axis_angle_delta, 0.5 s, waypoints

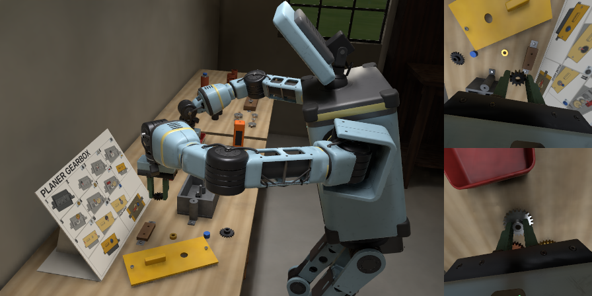R 600 -309 25, 1 0 -100, -100 0 -1, 21. L 562 207 146, 0 1 -100, 100 -2 0, 33. Base. Camera 231 1200 815, 13 -89 -44, -99 -16 4

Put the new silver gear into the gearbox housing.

right position: -0.3 0.6 5.4; gripper: 0.0
left position: 0.0 0.0 0.0; gripper: 0.0
base: 0.0 0.0 0.0
